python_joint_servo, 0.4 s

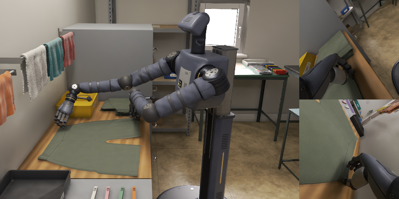R joints 59 24 -28 33 78 -65 -94, 732 -296 26, 34 -2 -94, 31 95 9, 33, tips 15 23 124, 21 71 125, 4 71 126, -12 71 122, -28 73 109. L joints 61 -12 -92 83 70 -55 -16, 288 -271 15, 0 0 -100, 31 95 0, 0, tips 9 -49 120, 21 -52 124, 5 -60 126, -13 -53 122, -28 -54 110. Torso joints 671. Base. Camera 777 1340 731, -31 -89 -33, -95 33 1
right.servo_j([1.033, 0.422, -0.490, 0.577, 1.353, -1.143, -1.638])
right.gripper.move(0.033)
right.move_thumb(0.015, 0.023, 0.124)
right.move_index(0.021, 0.071, 0.125)
right.move_middle(0.004, 0.071, 0.126)
right.move_ring(-0.012, 0.071, 0.122)
right.move_little(-0.028, 0.073, 0.109)
left.servo_j([1.057, -0.217, -1.604, 1.443, 1.226, -0.955, -0.276])
left.gripper.move(0.000)
left.move_thumb(0.009, -0.049, 0.120)
left.move_index(0.021, -0.052, 0.124)
left.move_middle(0.005, -0.060, 0.126)
left.move_ring(-0.013, -0.053, 0.122)
left.move_little(-0.028, -0.054, 0.110)
torso.move(0.671)
base.move(0.000, 0.000, 0.000)

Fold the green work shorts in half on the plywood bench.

right.servo_j([1.032, 0.416, -0.480, 0.545, 1.364, -1.137, -1.671])
right.gripper.move(0.040)
right.move_thumb(0.015, 0.019, 0.124)
right.move_index(0.021, 0.074, 0.125)
right.move_middle(0.004, 0.074, 0.125)
right.move_ring(-0.012, 0.075, 0.122)
right.move_little(-0.027, 0.077, 0.109)
left.servo_j([1.053, -0.221, -1.609, 1.431, 1.228, -0.954, -0.282])
left.move_thumb(0.020, -0.076, 0.104)
left.move_index(0.020, -0.035, 0.115)
left.move_middle(0.005, -0.046, 0.120)
left.move_ring(-0.012, -0.052, 0.122)
